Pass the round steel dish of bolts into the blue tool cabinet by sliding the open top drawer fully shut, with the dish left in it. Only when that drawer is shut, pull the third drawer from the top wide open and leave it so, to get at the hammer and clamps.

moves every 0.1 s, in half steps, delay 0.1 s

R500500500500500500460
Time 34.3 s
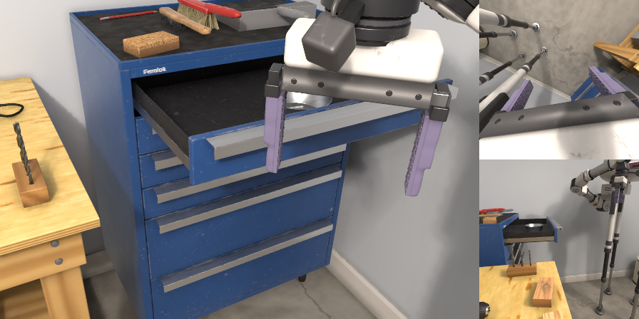C531 R527552338500600500404500526110e574521411

R498504510503502503460
R495512525507506508460
R492520547511510517500
R489530569517514524460
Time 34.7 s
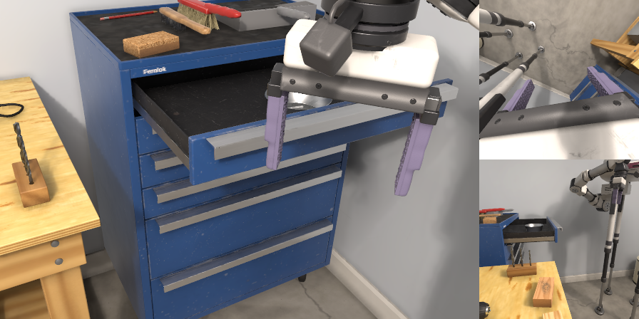C531 R526554342496600503404495529098e575520412

R487534581521518527466
R484534583523518527500
R484534583523518527500
R486534585522518529500
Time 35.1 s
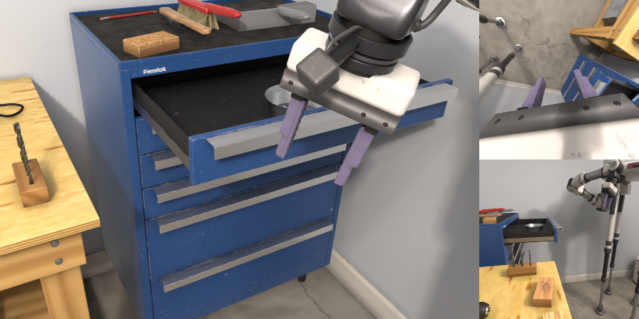C531 R523561358478596520412472538056e584519420

R488534585520518529500e535516536
R488532585521518527500e523536538
R486532583521520527500e524528532
R488532583522520529500e529510525
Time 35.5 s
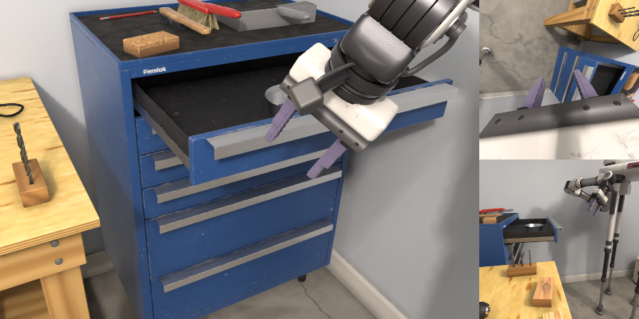C531 R520568377463585538426449543056e592522428

R490530584522518529500
R488530583523518527500
R489532581523518527500
R494532576523518527500
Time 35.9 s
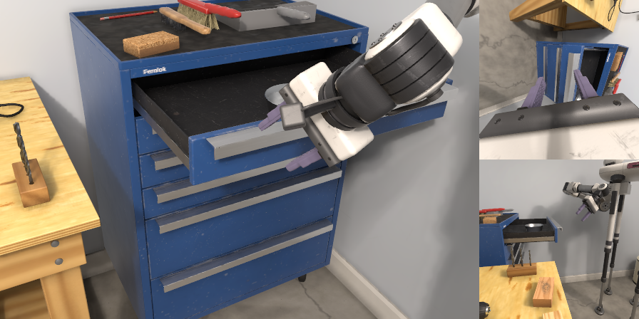C531 R517575395454569556445428542056e598523433

R499534569522518529500
R503536562520518529500
R507538555521518527500
R513540546523518527500
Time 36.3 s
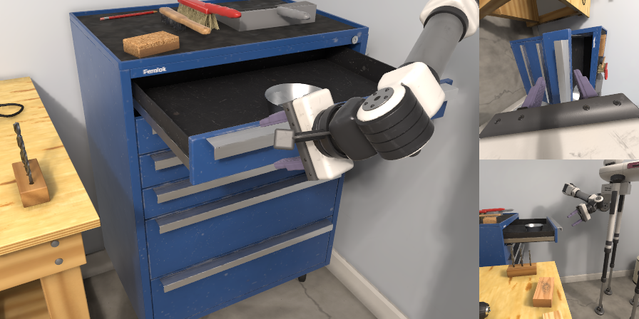C531 R517582409450548572467413535056e600525435

R513536535519516525500e472516490
R511528525515512517500e475512491
R507516514508508510500
hold
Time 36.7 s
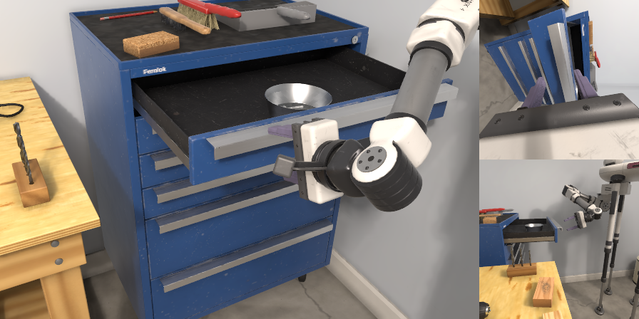C531 R520589416452530582484405526056e595529433

hold
hold
R494502511500502500500
R486506526
R479506540500502500500
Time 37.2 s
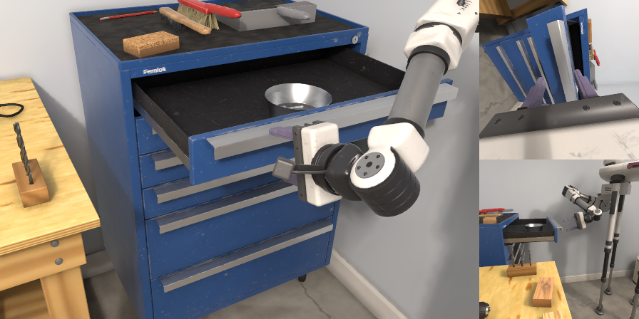C531 R520589417453530583485404526056e594530433

R475504548500502500500
R479502542500502500500
R483500529500500500460
R490500516500500500460
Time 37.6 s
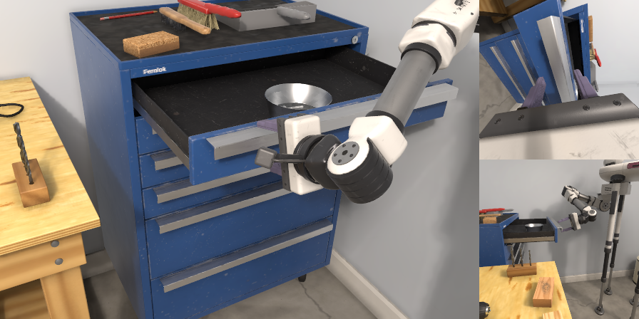C531 R515590426454530584486404526056e596530435

R496500507500500500460
hold
hold
R500500500500500500460
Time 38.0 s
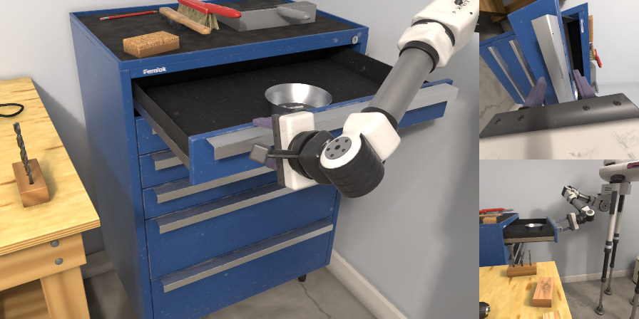C531 R514590428454530584486404526045e597530435

R500500500500500500469
hold
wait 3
R497500503
R496500507
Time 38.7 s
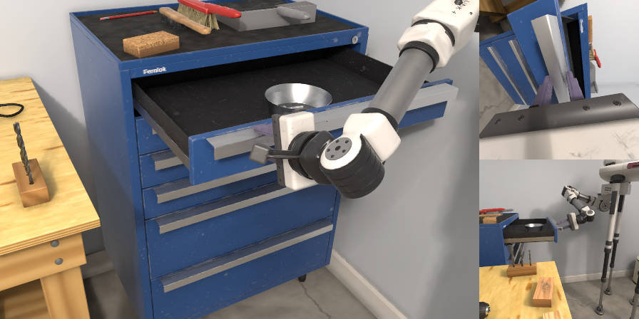C531 R514590428454529584486404525028e597530435

R490500516
R484500527
R477500538
R473502549
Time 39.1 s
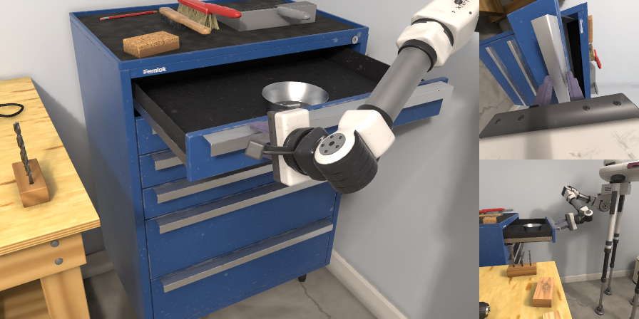C531 R512590432454529584486404525028e597530435

R467502560
R463502570
R456502579
R452502590
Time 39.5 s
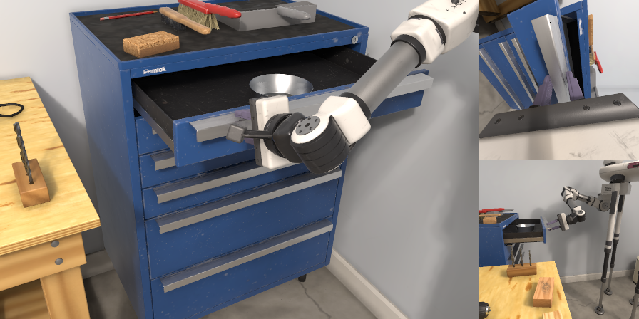C531 R504590445454529584486404525028e599531437

R448502597
R446502601
R448504599
R451504596
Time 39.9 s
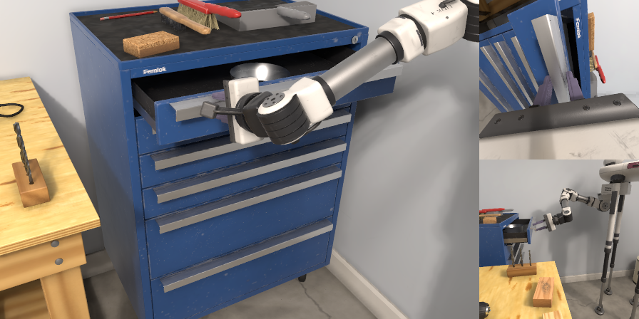C531 R493590465454529584486404525028e599535438

R454504590
R460504581
R464504570
R471504559498500500500
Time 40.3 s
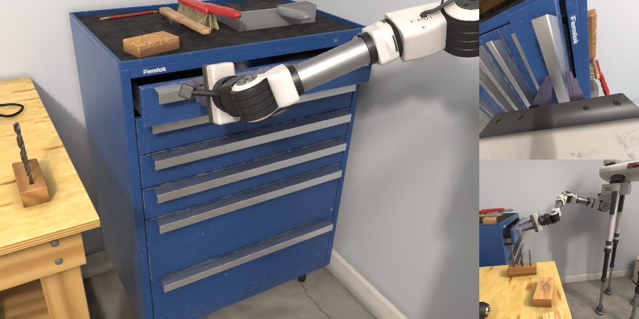C531 R483590483454529584486404525028e595541438

R477504548
R482504537498498500500
R488504528
R494504519
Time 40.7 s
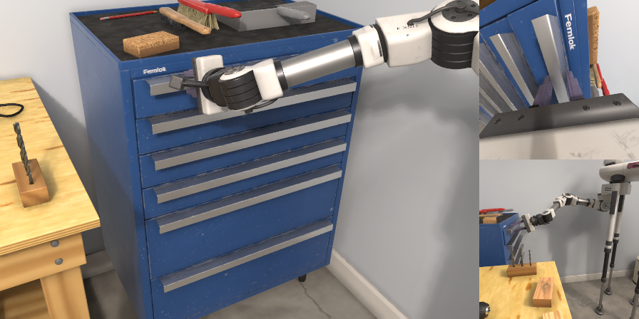C531 R477590493452528583486404524028e591545436

R497504512
R495504515
R492504517
hold
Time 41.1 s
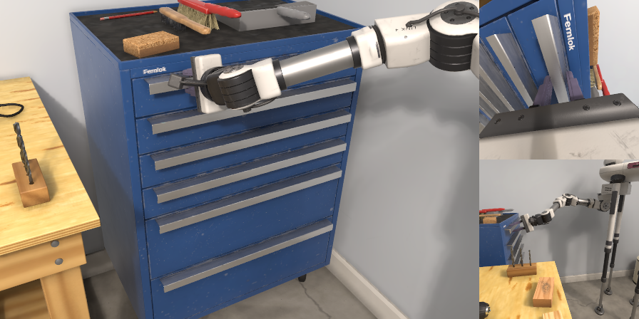C531 R477590494452528583486404524028e590546436

hold
R498504502500500500500
hold
hold
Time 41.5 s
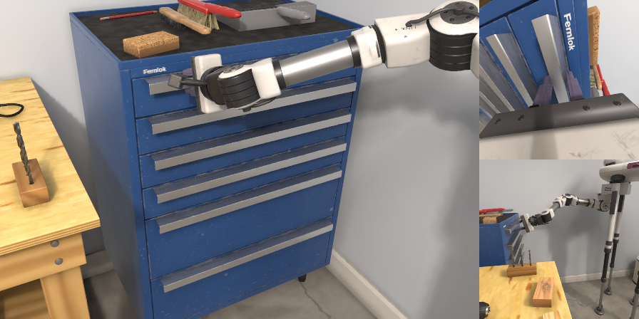C531 R477590494452528583486404524028e590546436

hold
hold
R500502502500500500500
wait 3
R500502502500500500522
hold
hold
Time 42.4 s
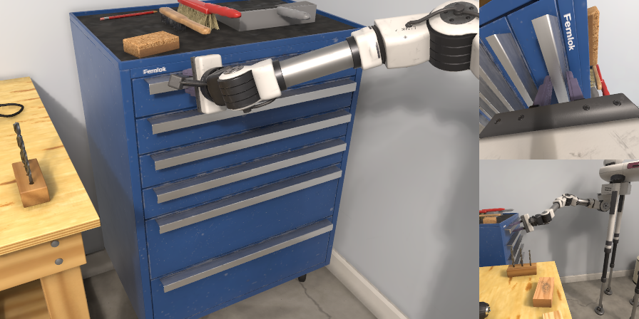C531 R477590494452527583486404524028e591546436

hold
hold
hold
R501500494498500500500
